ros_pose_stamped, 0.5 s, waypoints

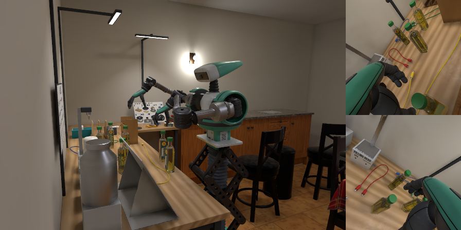R 439 -381 357, 1 0 -100, 100 -5 1, 96, tips 15 -12 123, 21 106 124, 4 106 125, -13 107 122, -28 104 102. L 315 -161 262, 0 -1 -100, -86 51 0, 50, tips 15 -14 125, 24 -79 125, 6 -80 125, -10 -41 66, -22 -40 59. Base. Camera 741 1288 547, -32 -93 -15, -94 33 1
right_pose: {position: {x: 0.4391, y: -0.3812, z: 0.3574}, orientation: {x: 0.723, y: 0.691, z: 0.002, w: 0.003}}
right_gripper: {position: 0.0960}
right_thumb: {thumb_x: 0.0150, thumb_y: -0.0120, thumb_z: 0.1231}
right_index: {index_x: 0.0211, index_y: 0.1056, index_z: 0.1242}
right_middle: {middle_x: 0.0039, middle_y: 0.1063, middle_z: 0.1253}
right_ring: {ring_x: -0.0125, ring_y: 0.1067, ring_z: 0.1216}
right_little: {little_x: -0.0281, little_y: 0.1044, little_z: 0.1022}
left_pose: {position: {x: 0.3151, y: -0.1606, z: 0.2620}, orientation: {x: 0.497, y: -0.868, z: 0.002, w: 0.002}}
left_gripper: {position: 0.0504}
left_thumb: {thumb_x: 0.0147, thumb_y: -0.0142, thumb_z: 0.1248}
left_index: {index_x: 0.0240, index_y: -0.0795, index_z: 0.1255}
left_middle: {middle_x: 0.0060, middle_y: -0.0797, middle_z: 0.1255}
left_ring: {ring_x: -0.0097, ring_y: -0.0406, ring_z: 0.0659}
left_little: {little_x: -0.0218, little_y: -0.0396, little_z: 0.0594}
base: {forward: 0.0000, left: 0.0000, turn_left: 0.000}

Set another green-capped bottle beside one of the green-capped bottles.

right_pose: {position: {x: 0.4391, y: -0.3812, z: 0.3582}, orientation: {x: 0.723, y: 0.691, z: 0.002, w: 0.003}}
left_pose: {position: {x: 0.3739, y: -0.1339, z: 0.2627}, orientation: {x: 0.496, y: -0.868, z: 0.002, w: 0.003}}
left_gripper: {position: 0.0542}
left_thumb: {thumb_x: 0.0147, thumb_y: -0.0122, thumb_z: 0.1248}
left_index: {index_x: 0.0240, index_y: -0.0815, index_z: 0.1255}
left_middle: {middle_x: 0.0060, middle_y: -0.0817, middle_z: 0.1255}
left_ring: {ring_x: -0.0097, ring_y: -0.0406, ring_z: 0.0660}
left_little: {little_x: -0.0216, little_y: -0.0396, little_z: 0.0595}
base: {forward: 0.0000, left: 0.0003, turn_left: 0.000}
